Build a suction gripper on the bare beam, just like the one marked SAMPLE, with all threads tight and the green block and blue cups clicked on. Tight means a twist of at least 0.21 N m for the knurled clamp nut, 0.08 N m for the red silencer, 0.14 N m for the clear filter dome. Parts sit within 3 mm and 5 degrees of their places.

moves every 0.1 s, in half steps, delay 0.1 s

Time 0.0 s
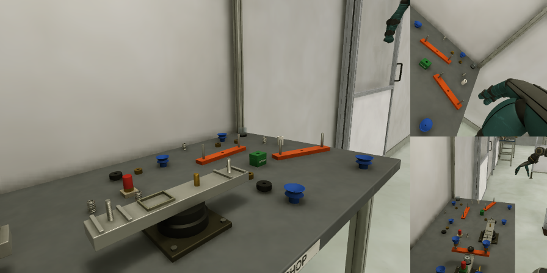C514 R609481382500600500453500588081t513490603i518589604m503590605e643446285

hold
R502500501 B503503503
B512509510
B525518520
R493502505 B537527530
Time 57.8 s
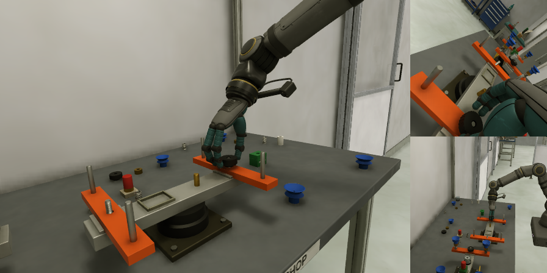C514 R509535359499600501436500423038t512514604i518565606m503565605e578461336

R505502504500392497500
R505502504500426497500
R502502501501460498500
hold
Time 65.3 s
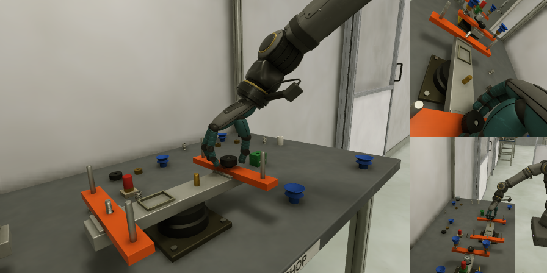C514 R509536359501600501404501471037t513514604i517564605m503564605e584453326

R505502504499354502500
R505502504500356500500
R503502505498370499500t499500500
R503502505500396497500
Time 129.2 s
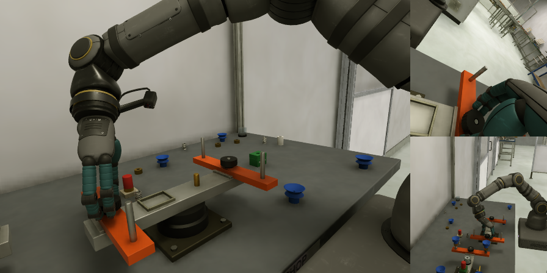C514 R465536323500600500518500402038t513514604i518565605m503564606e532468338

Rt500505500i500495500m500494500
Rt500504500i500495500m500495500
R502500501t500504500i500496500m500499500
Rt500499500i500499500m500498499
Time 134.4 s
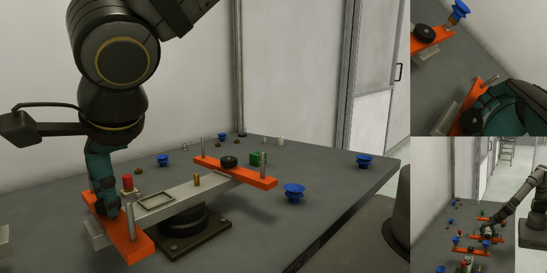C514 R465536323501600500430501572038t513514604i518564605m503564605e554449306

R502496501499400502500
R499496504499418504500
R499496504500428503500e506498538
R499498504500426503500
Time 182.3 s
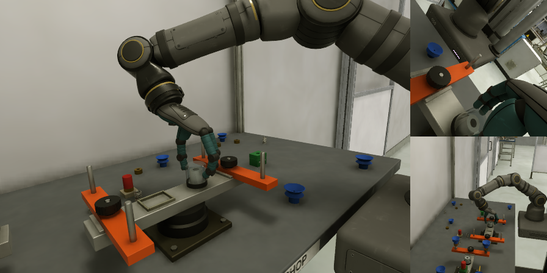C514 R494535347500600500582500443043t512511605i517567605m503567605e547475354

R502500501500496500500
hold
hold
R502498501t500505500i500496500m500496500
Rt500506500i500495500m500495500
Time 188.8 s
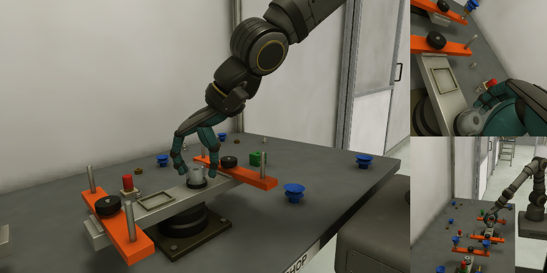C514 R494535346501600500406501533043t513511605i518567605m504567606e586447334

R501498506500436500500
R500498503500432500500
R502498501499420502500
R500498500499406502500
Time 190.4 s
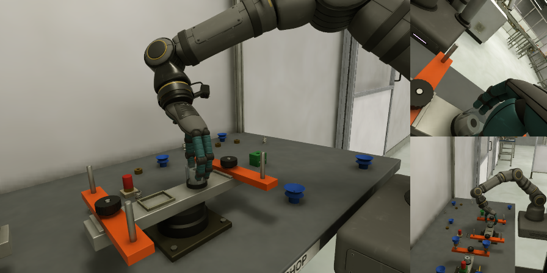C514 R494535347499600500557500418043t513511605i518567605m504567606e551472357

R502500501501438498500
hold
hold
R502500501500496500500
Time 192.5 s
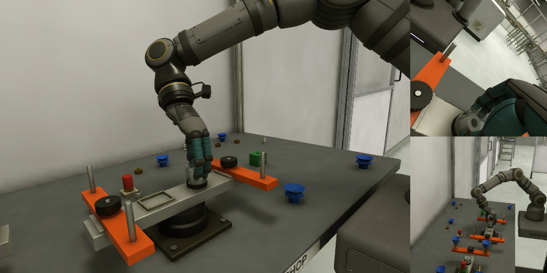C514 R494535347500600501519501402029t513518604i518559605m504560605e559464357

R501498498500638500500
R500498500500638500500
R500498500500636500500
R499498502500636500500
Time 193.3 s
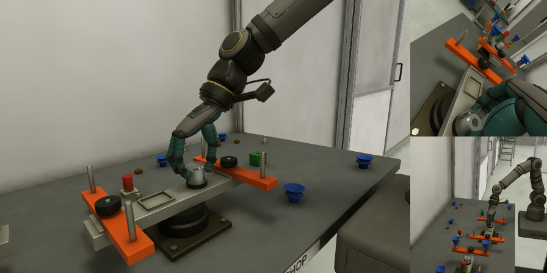C514 R494535346502600500403502476029t513519604i518560605m503561606e583448339

R500498503502572501500t502512497i500491498m500493497
R500500503500564500500
R500500500500562500500
R500498500500562500500
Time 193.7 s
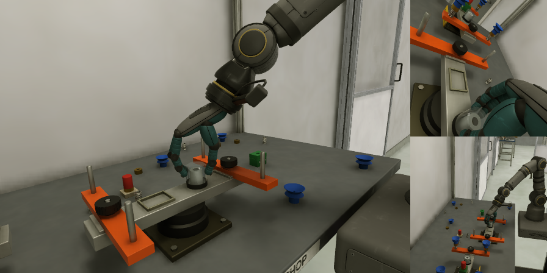C514 R494535346501600499401501516029t513519604i518560605m503561605e586447335

R502498501502562501500
R500498503503564500500
R500498503503576500500
R499498504503598500500
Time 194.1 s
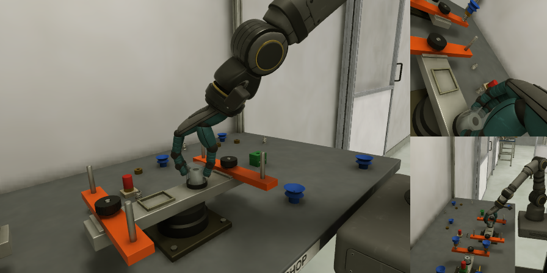C514 R494535346501600498413501549029t513520604i518561605m503561605e585447334

R499498504503618500500
R499498504504632498500
R501498506504636498500
R501498506504638498500
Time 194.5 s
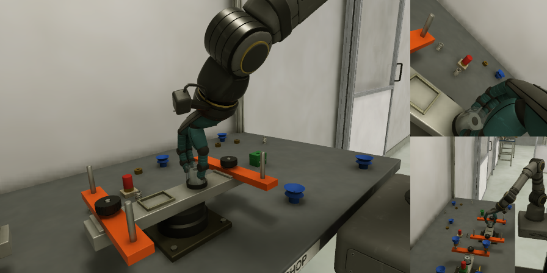C514 R493535347500600498464502593029t514519604i519560605m503561605e574450333

R502498504504638498500
R502498504501638498500
R503498502501626498500
R503498502501604498500t499513497m500494499
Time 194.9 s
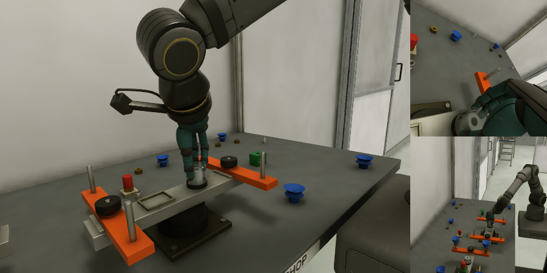C514 R493535347499600499539501592029t514518604i518559605m503560605e558459332

R503498502501572498500
R503498502500540500500
hold
hold
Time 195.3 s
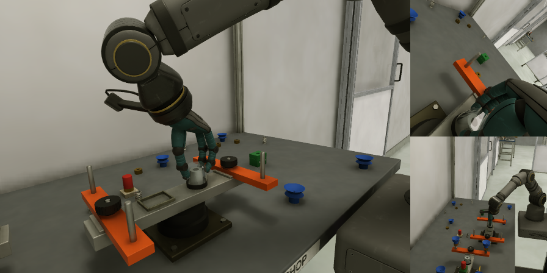C514 R493535347500600500566500575029t513518604i518559605m503560605e552464332

hold
Rt500511498i499494499m501496499
Rt500504500i500498500m500498500
Rt500499500i500501500m500501500
R503498500500490500500t500499500i500501500
R503500500500454500500t500499500i500502500m500502500
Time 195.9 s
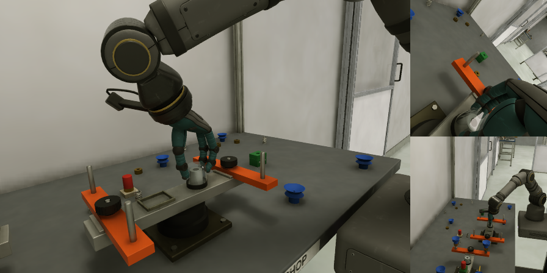C514 R493535347500600500566500575032t514516605i519560605m504561605e552463332

R501500498500412500500t500498500i500503500m500503500
R501498498500376500500t499495500i500505500m500506500
R501498498500362500500i500505500
R502498501500358500500t499497500
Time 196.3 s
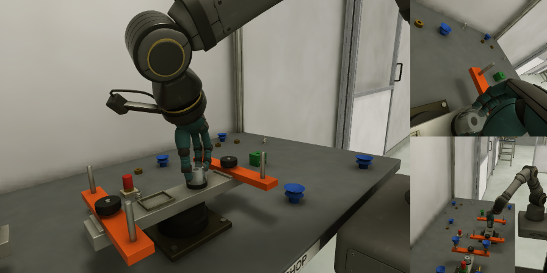C514 R493535347500600499516501599041t513512605i519565605m503566606e563456332

R503498500500358500500i499502500
R503498500500358500500
R503498500500360500500
R503498500499378502500
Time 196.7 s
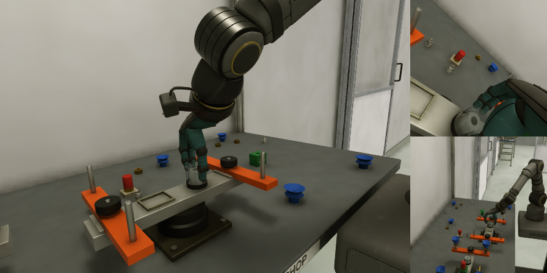C514 R494535347501600500440501580043t513511605i518567605m503567605e579449333

R503498502499398502500
R500498503499414502500
R500498503499422502500
R499498504499430502500
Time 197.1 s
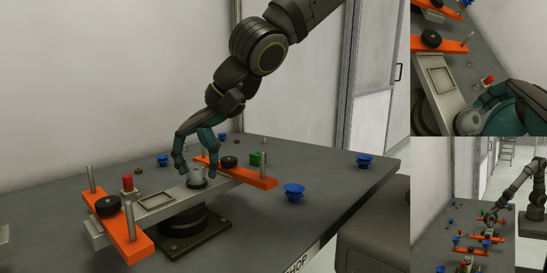C514 R494535346501600500407501538043t513511605i518567605m503567605e585447334

R501496506499434502500
R499498504502436501500
R499498502500436500500
R499500502499424502500
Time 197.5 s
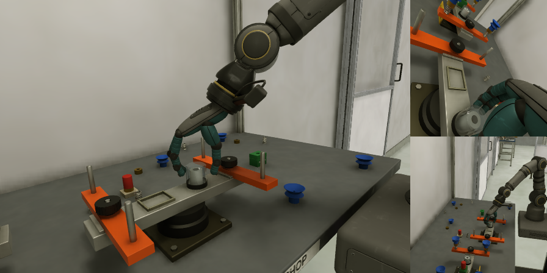C514 R494535347501600501400501503043t513511605i518567605m503567605e585447336

R499498502499408502500
R499496502498388503500
R499496502498372503500
R500498500499362502500
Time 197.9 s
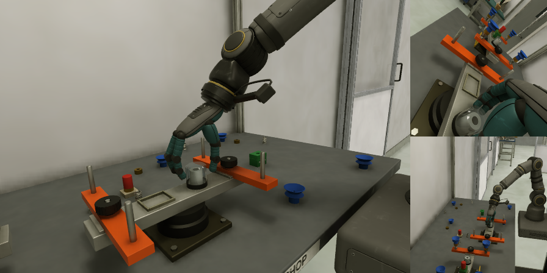C514 R494535347501600501414501449043t513511605i518567605m503567605e580449343

R500500503499358502500
R503500502500356500500
R503500505498358499500
R502500504500358500500
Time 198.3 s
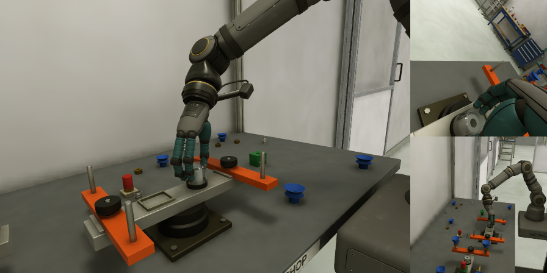C514 R494535347499600501476500403043t513511605i518567605m503567605e567458355

R502500504500358500500e407578521
R502502504501366498500
R500502503501390498500
R502500501501420498500
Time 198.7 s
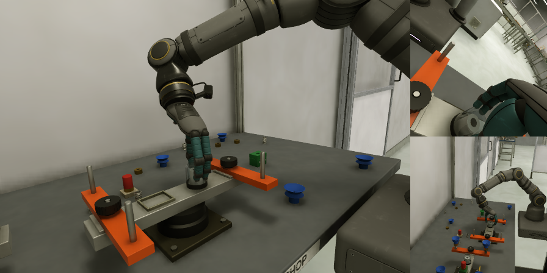C514 R494535347499600500549500413043t513511605i518567605m503567605e554469357

R502500501501454498500
hold
hold
hold
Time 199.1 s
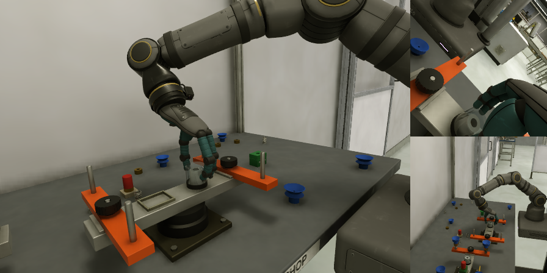C514 R494535347500600500566500425043t513511605i518567605m503567605e550472356

Rt500502500i500499500m500498500
Rt500506500i500495500m500495500
Rm500495500
Rt500505500i500495500m500495500
Rt500504500i500495500m500495500
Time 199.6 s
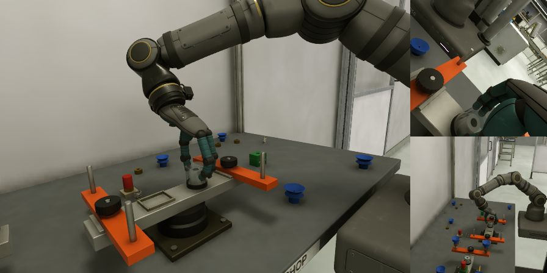C514 R494535347500600500566500424035t513515605i518563605m504563605e550472356

Rt500501500i500499500m500499500
R502498501500504500500t500506499i500497499m500499499
R502498501500516500500t501512497i500494498m500497498
R502498501500550500500t501515496i500492498m500496498
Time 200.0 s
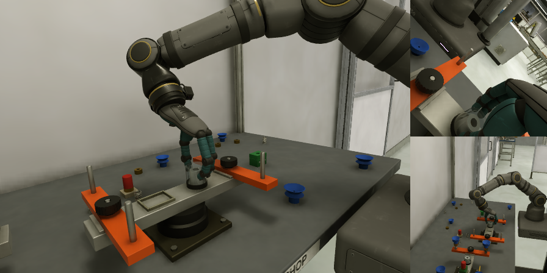C514 R494535347500600500564500423030t513517605i518560605m504561605e551472356

R502498501500588500500
R501498498500618500500t501514497i499491499m500494499
R501498498500632500500
R501498498499636502500
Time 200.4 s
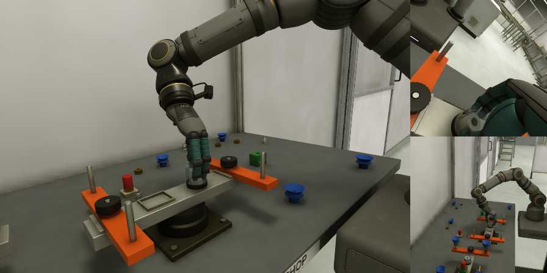C514 R494535347500600501514501401029t513518604i518559605m503560605e560464357

R500498500499636502500
R502498501500636500500
R500498503500636500500
R500498503500636500500
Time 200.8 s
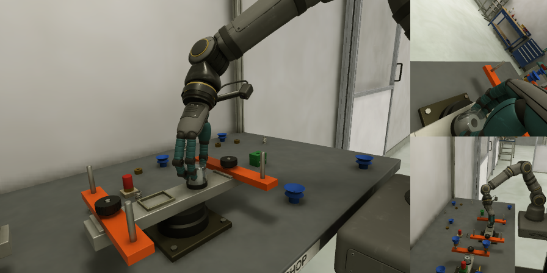C514 R494535346501600500441501419029t513517604i517559605m503559605e574453350

R500498503502632501500
R500498503502618501500
R502500504502600501500
R502500504500588500500
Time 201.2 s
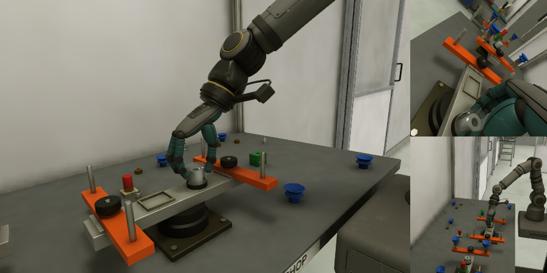C514 R494535347501600500403501475029t513518604i517560605m503560605e583448339

R503500502500578500500
R502500501500570500500
R502500501500564500500
R502500501501562498500
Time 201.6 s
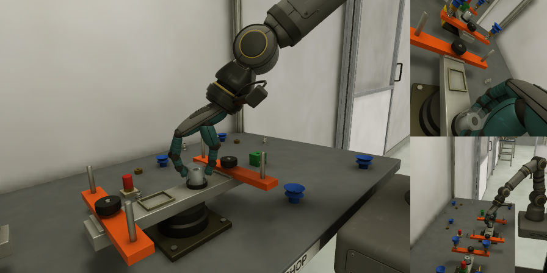C514 R494535347500600499401500517029t513519604i517560606m503561605e586447335

R502500501501568498500
R500500503502582497500
R500500503503596500500
R499500504504612498500t501512497i500489497m501492498
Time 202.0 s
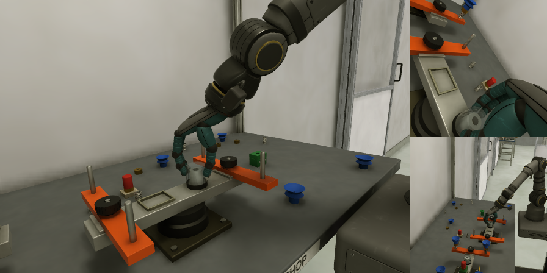C514 R494535346501600498417502556029t513520604i517561606m503561605e584447334

R499498504506624499500
R499498504504632498500
R500498503504634498500
R503498502501626498500
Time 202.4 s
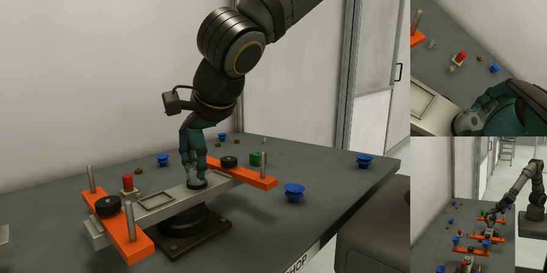C514 R493535347500600499474501596029t513518604i518560605m504560605e572451333

R503500502501614498500
R503500502501596498500
R503498502501582498500
R504498501501566498500t505514497i498492498m500494498
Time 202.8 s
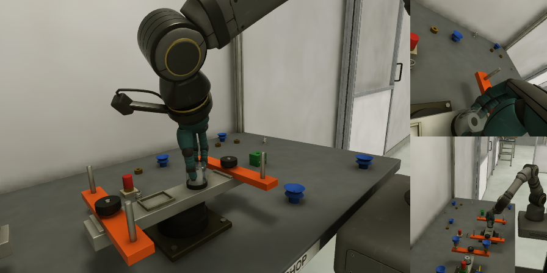C514 R493535347500600499531501595029t510518604i519559605m504560605e560458332

R504498501501556498500
R504498501500544500500
R503498500500538500500t507515497
R502498501500530500500
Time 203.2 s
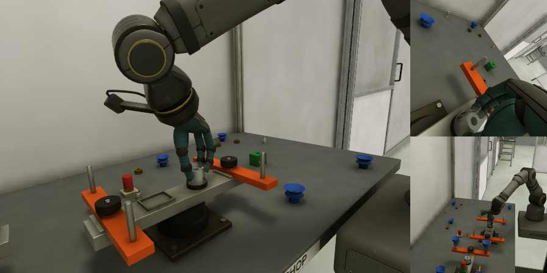C514 R494535347500600500556500583029t509518604i518559605m504560605e555462332

R502498501500526500500
R502498501500518500500t510515497i499491498m499495499
R502498501500512500500
hold
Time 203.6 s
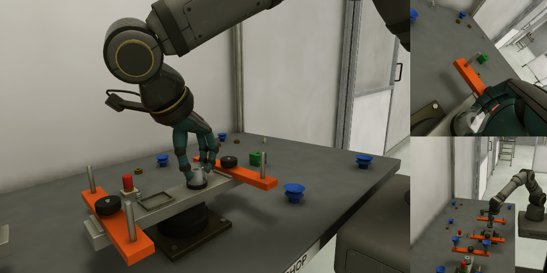C514 R494535347500600500565500576028t508518604i519559605m504560605e553463332

Rt512515497i498491498
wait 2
R500498503500492500500t507509499i499494499m500497499
R500498503500484500500t501502500i500499500m500499500
R500498503499480502500t500499500i500501500m500501500
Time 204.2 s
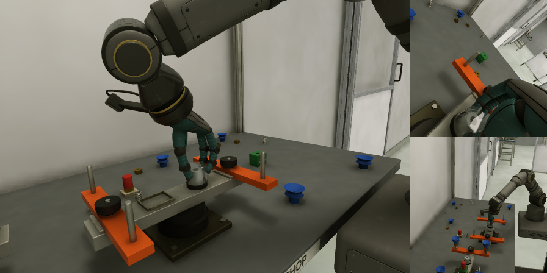C514 R494535347500600500564500577029t508518604i519560605m503560605e553463332

R502500501499482502500t500499500i500502500m500502500
R502500501499486502500t501498500i500502500m500503500
R502496501498490499500t501498500i500502500m500503500
R500482503t502493500i500507500m500507500
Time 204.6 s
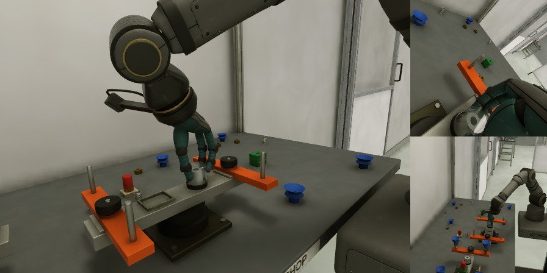C514 R494535347499600500556500583033t508516604i519562605m503562605e555462332

R503466505t503488500i500512500m500512500
R514446524500502500500t503484500i499517500m500516500
R530438546500506500500t502482500i499518500m500518500
R552454582500512500500t502484499i499515499m500516500
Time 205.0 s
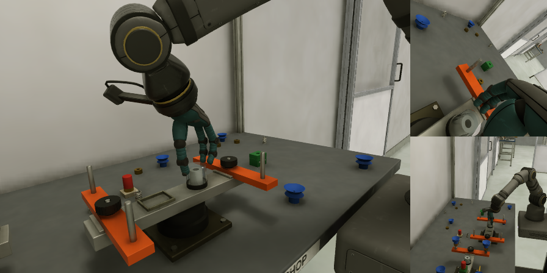C514 R494530348500600499555500583061t511503605i518577606m503576606e558459333

R568480610500516500500
R580508627500518500500i500503499
R584524635500518500500
R586532637501518498500i500501500
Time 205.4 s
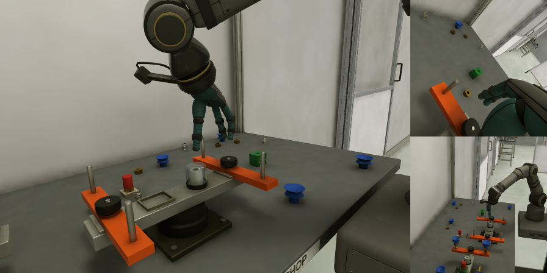C514 R505527365500600499562501579081t513490603i518588605m503589606e566454337

R586536637501520498500
R585536634501520498500
R584538633500520500500
R582538629502518501500
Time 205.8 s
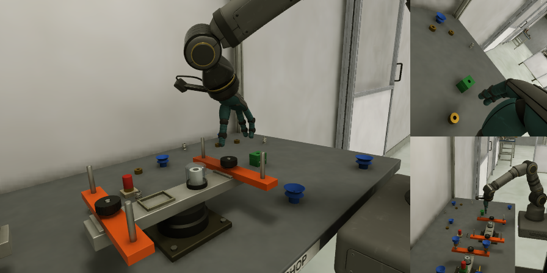C514 R518533387500600500570500571081t513490603i518589604m503589606e569453342

R578540623502516501500
R568538605502514501500
R555538585500512500500
R537532557
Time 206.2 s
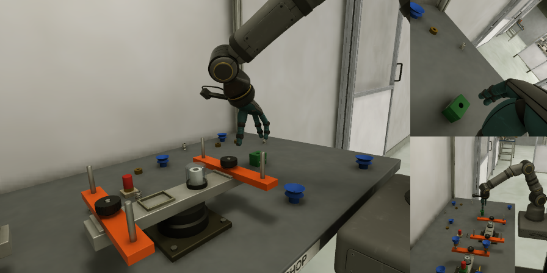C514 R530539406500600500576500565081t513490603i518589604m503589606e568455348

R523528536
R511516519
hold
hold
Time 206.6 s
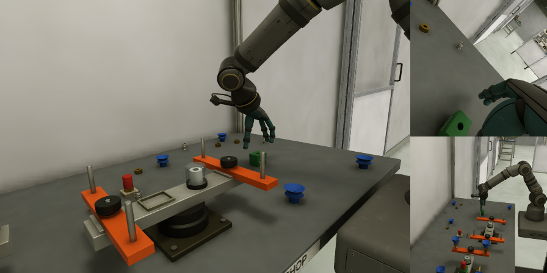C514 R534543412500600500578500563081t513490603i518589604m503589606e567456350

R502500501
hold
R500500500500502500500
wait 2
R500500500500500500500
